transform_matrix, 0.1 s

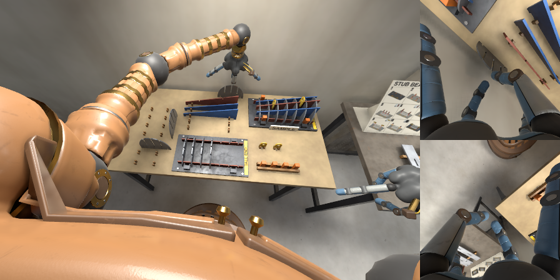R 378 -517 246, 0 0 -100, 97 23 0, 14, tips 0 -17 179, 144 0 159, 0 17 179, -143 0 160. L 886 117 164, 17 4 -99, -96 -20 -17, 14, tips 0 17 179, 143 0 160, 0 -16 178, -146 0 158. Base. Head 17 62. Camera 99 15 867, 45 14 -88, 29 -96 0
right matrix: -0.235 0.972 0.000 0.378 0.972 0.235 0.003 -0.517 0.003 0.001 -1.000 0.246; gripper: 0.014; thumb: 0.000 -0.017 0.179; index: 0.144 0.000 0.159; middle: 0.000 0.017 0.179; ring: -0.143 0.000 0.160
left matrix: 0.208 -0.964 0.166 0.886 -0.978 -0.204 0.037 0.117 -0.002 -0.170 -0.985 0.164; gripper: 0.014; thumb: 0.000 0.017 0.179; index: 0.143 0.000 0.160; middle: 0.000 -0.016 0.178; ring: -0.146 0.000 0.158
base: 0.000 0.000 0.000
head: 0.297 1.075

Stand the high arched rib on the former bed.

right matrix: -0.235 0.972 0.001 0.378 0.972 0.235 0.001 -0.517 0.001 0.001 -1.000 0.247; gripper: 0.015; thumb: 0.000 -0.018 0.179; index: 0.147 0.000 0.156; ring: -0.147 0.000 0.156
left matrix: 0.211 -0.960 0.182 0.889 -0.977 -0.208 0.039 0.118 0.000 -0.186 -0.983 0.156; index: 0.147 0.000 0.156; middle: 0.000 -0.017 0.178; ring: -0.145 0.000 0.158
head: 0.296 1.075
